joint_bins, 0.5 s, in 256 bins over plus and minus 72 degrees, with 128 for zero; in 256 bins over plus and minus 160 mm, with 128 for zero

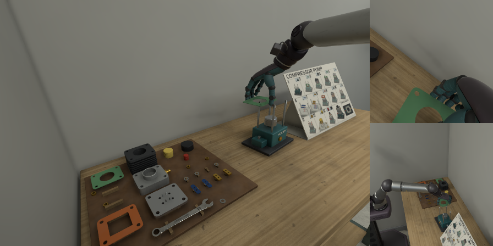R joints 57 42 44 60 -4 58 -32, 621 -265 206, -3 11 -99, 99 12 -2, 80, tips 15 0 125, 21 95 126, 4 94 125, -13 94 121, -27 92 108. Torso joints 594. Base. Camera 177 278 417, 82 -41 -40, -48 -87 -9

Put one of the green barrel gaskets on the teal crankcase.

127 137 127 108 127 141 121 174 128 128 128 128 128 128 128 128 128 128 128 128 128 128 128 128 128 128 128
